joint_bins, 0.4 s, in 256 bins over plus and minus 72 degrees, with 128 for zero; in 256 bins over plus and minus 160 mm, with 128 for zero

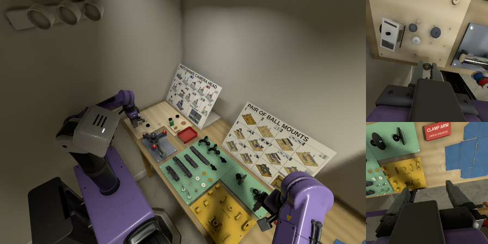R joints 169 68 41 98 56 150 142, 401 -409 228, 0 0 -100, 0 -100 0, 94. L joints 109 108 95 133 -22 -143 84, 303 416 66, 1 1 -100, 1 -100 -1, 22. Torso joints 621. Base. Camera 102 -371 811, 42 57 -70, 79 -61 -2

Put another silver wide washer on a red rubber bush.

128 128 128 128 128 128 128 255 124 100 148 131 156 119 172 50 128 128 128 128
